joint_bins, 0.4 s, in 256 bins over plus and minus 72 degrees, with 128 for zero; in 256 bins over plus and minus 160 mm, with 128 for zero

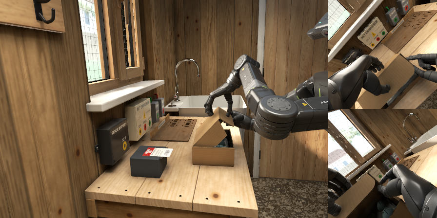R joints 59 32 -85 126 -47 -100 159, 509 -81 929, 90 43 -1, 42 -87 27, 0, tips 15 39 124, 16 54 126, 7 45 63, -10 43 56, -22 42 51. L joints 95 21 -63 106 57 -99 60, 515 15 978, 1 0 -100, -97 24 -1, 54, tips 15 -12 124, 21 -81 125, 4 -81 125, -12 -82 122, -27 -84 109. Torso joints 185. Base. Camera 512 968 1209, 24 -95 -21, -97 -24 -5

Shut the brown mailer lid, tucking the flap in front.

128 128 128 128 128 128 128 0 128 128 128 128 128 128 128 128 128 128 128 128 128 128 128 128 128 128 128 128 128 128 145 128 128 128 128 128 128 128 128 128 128 128 128 128 128 128 128 128 128 128
